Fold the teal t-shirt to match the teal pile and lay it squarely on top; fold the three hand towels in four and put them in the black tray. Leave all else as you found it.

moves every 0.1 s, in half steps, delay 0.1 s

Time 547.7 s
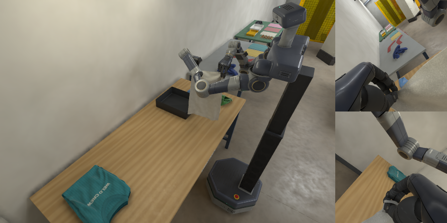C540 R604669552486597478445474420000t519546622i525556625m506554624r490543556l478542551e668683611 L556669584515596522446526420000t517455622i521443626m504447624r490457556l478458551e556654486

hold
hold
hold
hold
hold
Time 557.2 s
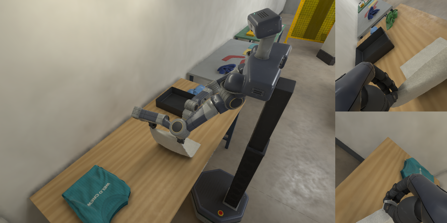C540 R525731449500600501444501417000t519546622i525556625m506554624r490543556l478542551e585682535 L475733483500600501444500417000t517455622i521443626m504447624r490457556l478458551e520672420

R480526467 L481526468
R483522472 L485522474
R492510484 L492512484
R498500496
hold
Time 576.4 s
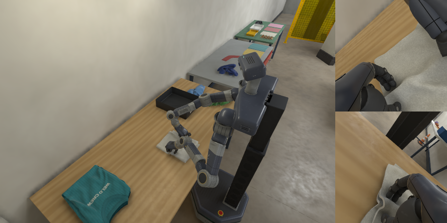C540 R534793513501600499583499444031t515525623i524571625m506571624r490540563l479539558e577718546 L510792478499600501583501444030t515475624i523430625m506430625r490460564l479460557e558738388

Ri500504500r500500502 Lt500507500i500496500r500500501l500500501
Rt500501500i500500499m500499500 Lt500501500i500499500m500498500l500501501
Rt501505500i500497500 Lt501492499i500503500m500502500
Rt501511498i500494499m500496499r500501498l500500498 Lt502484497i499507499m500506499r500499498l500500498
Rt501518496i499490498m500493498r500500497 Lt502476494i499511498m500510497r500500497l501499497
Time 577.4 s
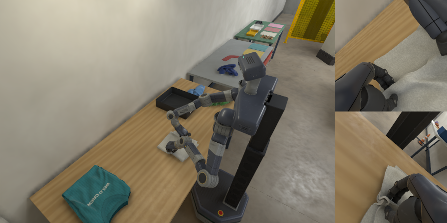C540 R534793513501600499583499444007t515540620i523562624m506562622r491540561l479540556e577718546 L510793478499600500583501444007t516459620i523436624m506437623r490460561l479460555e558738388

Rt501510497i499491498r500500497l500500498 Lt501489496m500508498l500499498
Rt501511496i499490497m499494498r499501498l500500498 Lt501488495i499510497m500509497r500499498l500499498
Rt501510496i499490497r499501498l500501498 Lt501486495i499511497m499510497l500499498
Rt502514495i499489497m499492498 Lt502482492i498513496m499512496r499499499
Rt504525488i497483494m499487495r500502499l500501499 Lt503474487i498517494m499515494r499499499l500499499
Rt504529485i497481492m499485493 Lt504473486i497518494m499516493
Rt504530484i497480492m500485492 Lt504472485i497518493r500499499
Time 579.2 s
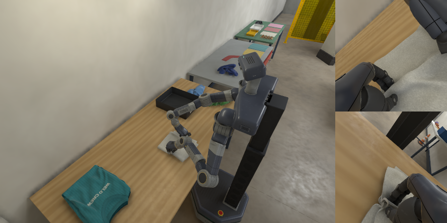C540 R534792514501600500583499444002t513540622i517559625m503557623r490543556l478541551e577718546 L511792478499600500583501444004t515459621i522438625m505440624r490457556l478458551e558738388

R502460501 L503460500i499521492
R504458501 L503456500
R504456501 L504456501m500518491
R503460502 L502460501t504469483
R503476500 L502476501
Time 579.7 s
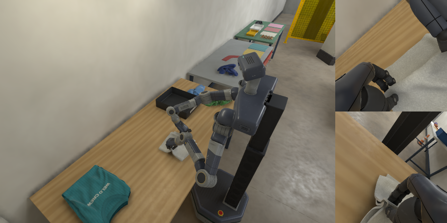C540 R534781514500600500583500444002t513540622i517559625m503557623r490543556l478541551e578716551 L511781478500600500583500444004t517459622i525439625m502441624r490457556l478458551e556736387

R503492500 L502492501
hold
hold
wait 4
L503498502
hold
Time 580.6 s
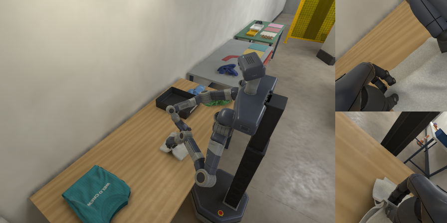C540 R534780514500600500583499444002t513540622i517559625m503557623r490543556l478541551e578715552 L510779478500600500583500444003t517459622i525439625m501442624r490457556l478458551e555735387

hold
hold
R503480500 L503480500
R504462501 L501462498
R503452502e499482514 L500454500
R504450501e499480514 L502452501
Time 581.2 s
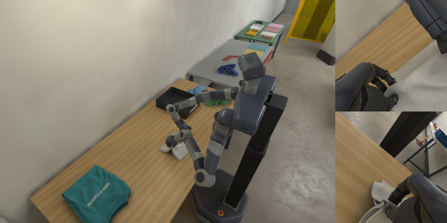C540 R534776514500600500583500444002t513540622i517559625m503557623r490543556l478541551e578714553 L510775478500600500583500444003t517459622i525439625m501442624r490457556l478458551e554735388

R506448502500502500500e498478516 L502448501
R506444502500506500500 L500444503498504499500
R510440500500512500500 L497440508498512499500
R513438500500520500500 L492438514500520500500
R516440499500524500500 L487440520500524500500e447460507
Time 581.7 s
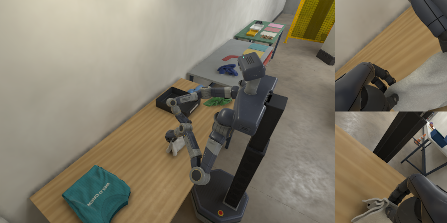C540 R535761514500600500580500440002t512540622i517558625m503557623r490543556l478541551e579709559 L509761479500600499580499441003t517459622i525439625m501442624r490457556l478458551e546731389

R517444498500526500500 L485444526500524500500i495521491e443458512
R515450496500528500500 L483450530500528500500
R512458494500532500500 L483458532500532500500
R510462493500536500500e518496526 L481462536502534501500m504515492
R509466494498536499500e521498526 L481464538502536501500t502469483
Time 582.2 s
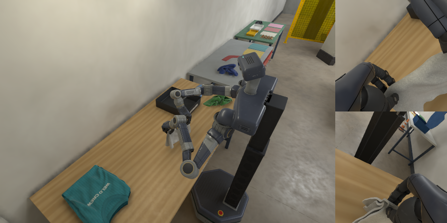C540 R538746513500600500562500422002t511540622i517558625m503557623r490543556l478541551e583708567 L505746486500600499562499422003t518458622i524439626m501443624r490457556l478458551e532721393

R506468495498536499500e520500523 L481466541501536498500
R506470492499538502500m502485492e519500522 L482470544501536498500
R506472492499538502500t509532483 L482474547502538501500
R505476494500536500500m500484492 L482476547502538501500m501515492
R502480494500536500500i502481492 L483478545500536500500t500469483
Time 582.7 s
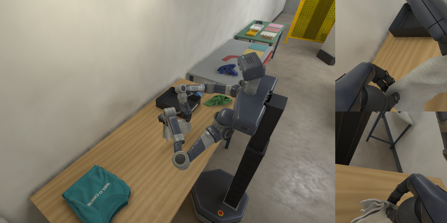C540 R539738511500600500534500406002t511540622i517556624m507558624r490543556l478541551e589707573 L499738496501600499534499406002t521458622i524438626m504443624r490457556l478458551e521713402

R500480493500536500500 L485480544500534500500
R498482493497536500500t509534482 L487482543502534501500i496523491m502515492
R494484495499536502500i501481491m496483491 L489484542502536501500
R491484496500534500500e509490512 L490484543500534500500e476476555
R488484496500532500500t508535481i498481491 L491486541500532500500t497469482i500524490e478474556
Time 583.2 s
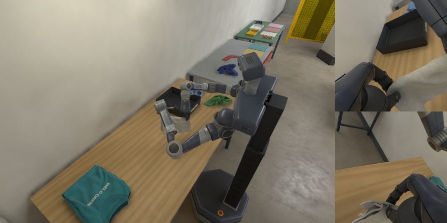C540 R538733509500600500496500400002t512539622i521555625m510558624r490543556l478541551e593708577 L494733510500600500496500400000t524457622i520438626m508445623r490457556l478458551e513708415

R485488496500532500500t507536481i493483492m495482491 L493486540502532501500m497514492
R484490495500532500500 L494488541502532501500
R482488494499530502500i492486493m497481490 L495490539499530502500
R481490496499528502500 L495492536499528502500
R481492496500526500500 L496490535502526501500t496469482
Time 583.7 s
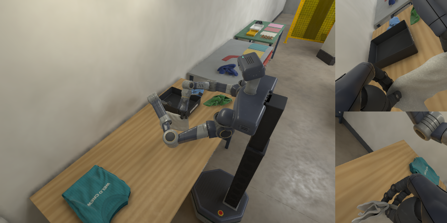C540 R533730508500600500469500405000t512539623i528551624m502557625r490543556l478541551e594706578 L492730521500600500468500405000t525457622i520439626m508446623r490457556l478458551e508702431

R481494496500524500500t507536480i491485493 L497492533502524501500
R482496497500522500500m497480489 L500496530500522500500
R485496496500520500500e496490499 L501496526500520500500
R492498497502512501500e499490502 L501496516
R498498499500504503500
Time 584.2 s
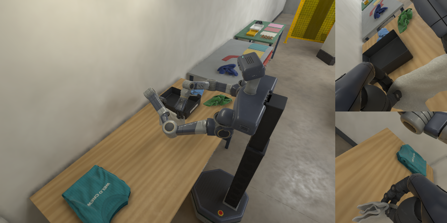C540 R527728507501600499445500416000t512540623i528550624m507558625r490543556l478541551e592704578 L490728531500600500445500416000t526456622i520439626m508447623r490457556l478458551e508697446

hold
L503500500500500500500
L503500500
hold
hold
